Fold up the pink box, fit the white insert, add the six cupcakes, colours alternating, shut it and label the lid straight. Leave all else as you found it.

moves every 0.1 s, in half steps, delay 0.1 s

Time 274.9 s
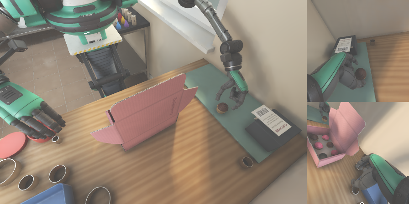C554 R427585299512599493587486452040t515519624i521574626m504574625r487575622l472577609e330571347 L575620340470591470427499569037t515489624i515418625m506456574r490460566l479461560e538552446

L499536502
L500520500
hold
hold
hold
L499500502t500494500i500506500
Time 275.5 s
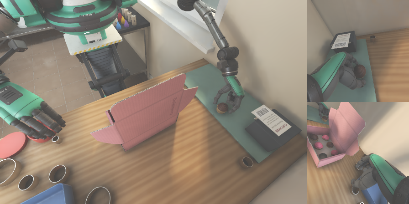C554 R427585299512599493587486452040t515519624i521574626m504574625r487575622l472577609e330571348 L574626340471591470427499569037t515489624i515417625m506456574r490460566l479461560e537554444

L496500503t500489500i500511500
L496500503t500496500i500505500
L496500503t501496500i501504500m500500499r500499499l500500499
L497502501t501496499i501504499m500500497r500500497l501500497
Lt500494499i500506499
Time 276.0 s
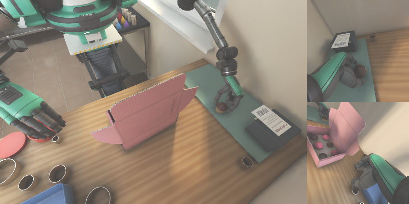C554 R427585299512599493587486452040t515519624i521574626m504574625r487575622l472577609e330571348 L574627341471591470427499569028t515483625i515424625m506456573r490460565l478461559e538554445

L500502500t500494499m500500497r500500497l501499497
Lm500500497r500500497
Li501505500m500500497l500499498
Lm500500497r500499498l500499498
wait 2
Lt499494499i500505499m500500499r500499499
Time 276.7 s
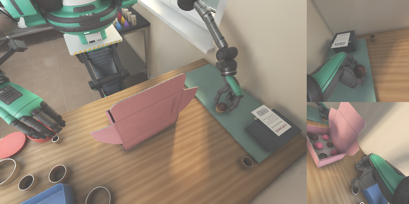C554 R427585299512599493587486452040t515519624i521574626m504574625r487575622l472577609e330571348 L574627341471591470427499569025t515481624i515426625m506456567r490459560l479459554e538554445

L500496500
L500474500
L497452501500502500500
L482446504498508499500
L462452506498514499500
L431458512498522499500t501495500
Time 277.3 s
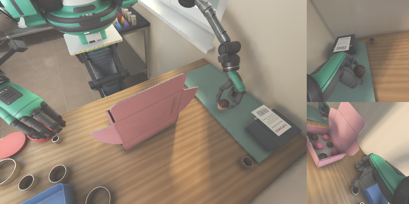C554 R428585298512599493587486452040t515519624i521574626m504574625r487575622l472577609e330571348 L572620341470591470429500570024t514480624i515426625m506456566r490458559l479459554e538551448

L404458515498526499500
L390460516498528499500
L387464514500528500500i501506500e501482535
L385468509499528502500e501484523
L383470503499528502500e500488512
